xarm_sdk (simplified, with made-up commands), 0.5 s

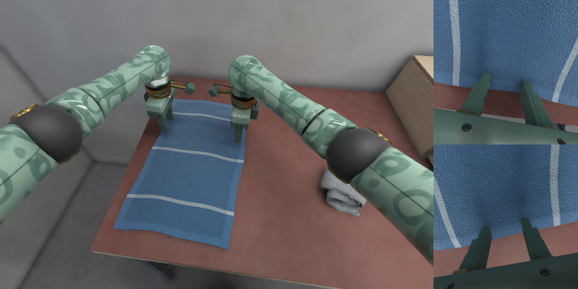R 594 -69 32, 0 0 -100, 98 -18 0, 43. L 637 161 32, 0 1 -100, -98 18 0, 43. Base. Head 0 52. Camera 155 0 532, 62 0 -79, 0 -100 0
right.set_servo_cartesian([594.4, -68.8, 31.9, -179.8, 0.2, 79.7])
right.set_gripper_position(331)
left.set_servo_cartesian([637.0, 160.5, 31.8, 179.8, 0.5, -100.7])
left.set_gripper_position(334)
base.move(0.0, 0.0, 0.0)
head.move(0.1, 52.0)

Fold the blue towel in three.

right.set_servo_cartesian([589.4, -67.3, 10.0, -179.9, 0.2, 79.2])
right.set_gripper_position(177)
left.set_servo_cartesian([631.1, 161.3, 9.8, 179.9, 0.4, -101.0])
left.set_gripper_position(222)
base.move(-0.1, 0.1, 0.0)
